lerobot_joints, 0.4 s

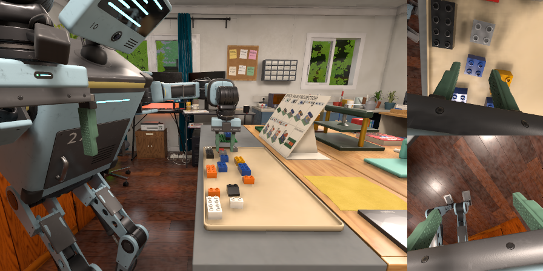R joints 150 65 -96 122 -69 101 -121, 404 -299 1002, -1 0 -100, 0 -100 0, 110. L joints 129 60 -99 117 93 -87 -11, 460 286 859, -1 0 -100, 93 38 -1, 45. Torso joints 334. Base. Camera 689 -438 1097, -39 89 -24, 91 41 1
{"right_j1.pos": 150.3, "right_j2.pos": 65.0, "right_j3.pos": -95.5, "right_j4.pos": 122.2, "right_j5.pos": -68.5, "right_j6.pos": 100.6, "right_j7.pos": -121.3, "right_grip.pos": 100, "left_j1.pos": 129.1, "left_j2.pos": 59.8, "left_j3.pos": -98.5, "left_j4.pos": 116.8, "left_j5.pos": 92.5, "left_j6.pos": -86.9, "left_j7.pos": -11.1, "left_grip.pos": 41, "t1.pos": 334.2, "forward.pos": 0.0, "left.pos": 0.0, "turn_left.pos": 0.0}

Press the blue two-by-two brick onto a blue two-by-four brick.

{"right_j1.pos": 150.3, "right_j2.pos": 65.0, "right_j3.pos": -95.5, "right_j4.pos": 122.2, "right_j5.pos": -68.5, "right_j6.pos": 100.6, "right_j7.pos": -121.3, "right_grip.pos": 100, "left_j1.pos": 128.8, "left_j2.pos": 59.2, "left_j3.pos": -98.3, "left_j4.pos": 116.6, "left_j5.pos": 92.4, "left_j6.pos": -86.6, "left_j7.pos": -10.6, "left_grip.pos": 41, "t1.pos": 334.3, "forward.pos": 0.0, "left.pos": 0.0, "turn_left.pos": 0.0}
